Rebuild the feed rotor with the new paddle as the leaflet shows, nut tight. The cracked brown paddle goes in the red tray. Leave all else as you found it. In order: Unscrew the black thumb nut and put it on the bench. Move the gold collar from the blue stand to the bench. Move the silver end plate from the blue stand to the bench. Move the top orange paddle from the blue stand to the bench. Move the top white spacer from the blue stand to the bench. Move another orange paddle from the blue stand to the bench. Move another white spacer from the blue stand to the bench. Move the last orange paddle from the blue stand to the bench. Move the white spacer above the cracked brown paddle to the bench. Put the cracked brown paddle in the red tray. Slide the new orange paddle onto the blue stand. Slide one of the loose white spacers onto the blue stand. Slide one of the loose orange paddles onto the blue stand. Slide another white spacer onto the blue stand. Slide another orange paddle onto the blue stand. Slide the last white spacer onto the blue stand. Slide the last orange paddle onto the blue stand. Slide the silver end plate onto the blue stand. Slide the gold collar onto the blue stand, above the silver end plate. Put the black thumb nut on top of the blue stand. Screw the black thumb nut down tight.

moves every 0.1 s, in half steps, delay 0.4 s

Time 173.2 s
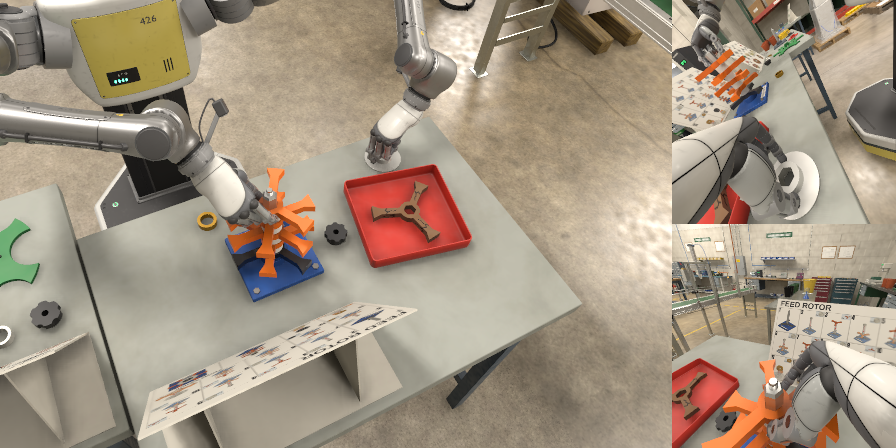C556 R480699393547584526548500412030t513514634i517572636m507548568r489547560e359640392 L541742470500600500573500569027t513481634i517422636m507453580r489456571e534659560

R457454498496494503500t500502500m500500506r500499505e460482504 Lt502478495i503521494m500500496
R438456515493486505500t501503500r500498505e446478506 Lt502479496r500500497e501496490
R424466535489480510500t501504500m500500502 L496482501t501478495i502521494m500500497r500500497
R418482550486476512500 L495458497t501478495m500500497r500500497
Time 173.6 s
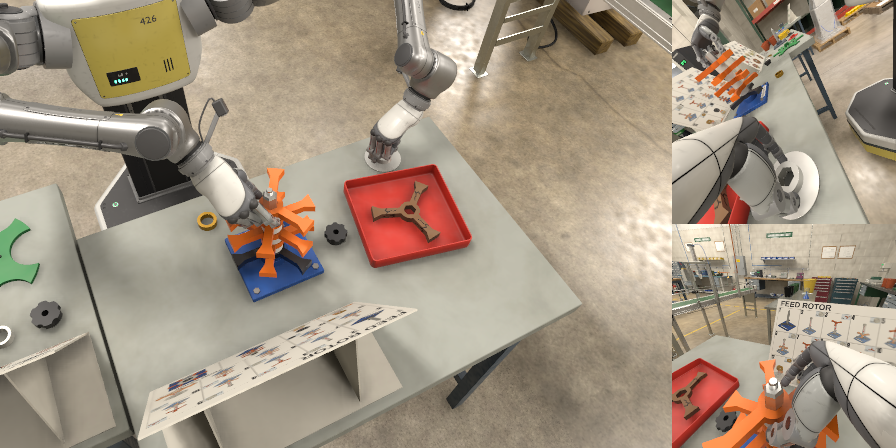C556 R479697393548584526548500412040t512510634i517584636m507547575r489546565e356639392 L541742470500600500573500569025t514480634i516424635m507453579r489456571e534659560

R420496560484472514500t501503500m500500501r500500501 L488438490500496500500t501478495m500500497r500500497
R425510557484470516500 L474426473500490500500t501478495m500500497r500499497
R434522550484470516500 L461424457500486500500t501478495m500500497r500499497
R445536540484470514500e478502501 L454428444500482500500t501478495m500500497r500499497
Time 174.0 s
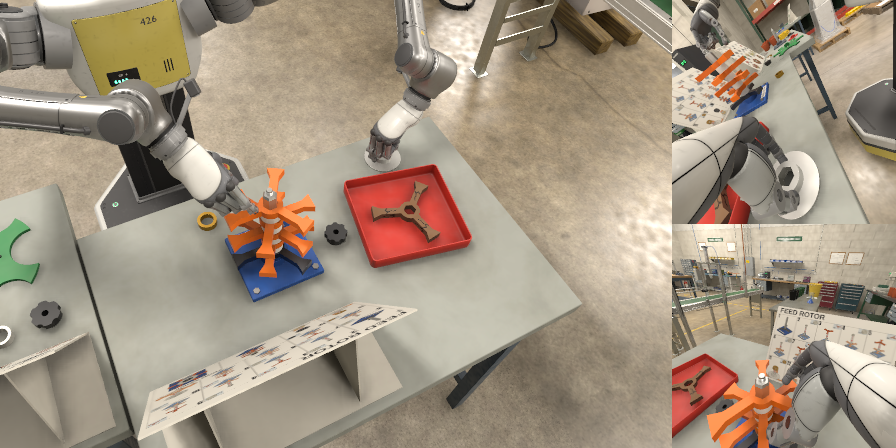C556 R465690397541588525557497418037t512513634i516585636m507547579r489543571e342633394 L541740470500600500573500569024t514479634i516425635m507453575r489456566e534657561

R458552532484470514500 L449432439500480500500t501478495m500499497
R469564527484472516500 L447434439500480500500t501478495r500499498
R477574522484472516500 L445436439498480500500t501478495m500499498
R484582514484472514500 L447434439498480500500t501478495m500499499
